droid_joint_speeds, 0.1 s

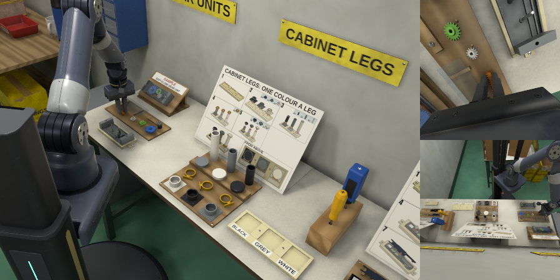R joints 0 49 89 0 42 138, 515 0 27, -1 0 -100, -68 74 0, 13. Torso joints 502. Base. Camera -692 -472 877, 78 7 -62, 12 -99 4

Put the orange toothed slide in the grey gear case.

[0.00, 0.00, 0.00, 0.00, 0.00, 0.00, 1.00, 0.000, 0.000, 0.000, 0.00]
